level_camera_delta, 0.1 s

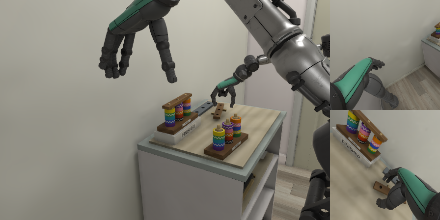R 252 438 1186, -3 100 1, -92 -3 38, 58, tips 15 10 124, 24 83 125, 6 83 125, -10 40 66, -21 40 59. L -43 111 478, 0 100 0, 83 0 -55, 96, tips 15 12 123, 21 -106 124, 4 -106 125, -13 -107 122, -28 -104 102. Base. Camera 532, -2 36 93, 100 5 0

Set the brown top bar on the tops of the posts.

R498516553501494501501t500500500i500500500m500500500r500500500l500499501 L500500500 B500500500
